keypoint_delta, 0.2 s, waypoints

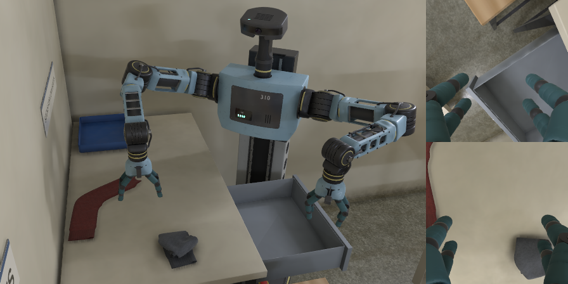R -213 815 1095, 0 100 0, 98 0 19, 110, tips 18 -63 131, 19 63 131, -19 63 131, -19 -63 131. L 364 790 970, 0 100 -1, -93 0 36, 70, tips 18 43 131, 19 -43 131, -19 -43 131, -19 43 131. Base. Camera 1741, 2 49 87, 100 -3 0

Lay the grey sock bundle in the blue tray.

R501500500503500500494500498t500500500i500500500m500500500r500500500 L500500500497501501505501498t500500500i500500500m500500500r500500500 B489523556
